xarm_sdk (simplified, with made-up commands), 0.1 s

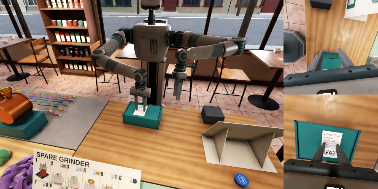R 590 62 91, 1 0 -100, 2 -100 1, 44. L 531 290 202, 21 1 -98, 92 33 20, 57. Base. Camera 1369 303 756, -80 -24 -56, -28 96 -1
right.set_servo_cartesian([590.4, 62.1, 91.4, 179.7, -0.3, 1.4])
right.set_gripper_position(292)
left.set_servo_cartesian([530.9, 290.0, 202.2, 168.4, 3.5, 109.0])
left.set_gripper_position(381)
base.move(0.0, 0.0, 0.0)

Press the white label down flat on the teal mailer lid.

right.set_servo_cartesian([593.6, 62.1, 99.3, 179.4, -0.1, 1.4])
right.set_gripper_position(295)
left.set_servo_cartesian([532.2, 290.5, 201.0, 168.4, 3.5, 109.0])
base.move(0.0, 0.1, 0.0)
